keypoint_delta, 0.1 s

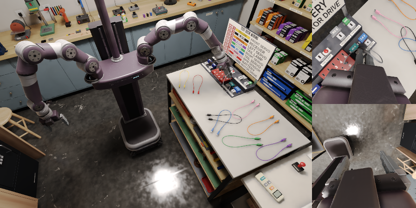R -687 857 550, 0 100 0, -93 0 -38, 94. L 465 842 914, 48 82 -31, -59 4 -80, 10. Base. Camera 978, -6 78 63, 100 8 0

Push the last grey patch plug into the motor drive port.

R500500500 L510534508510500515494502502 B500500500
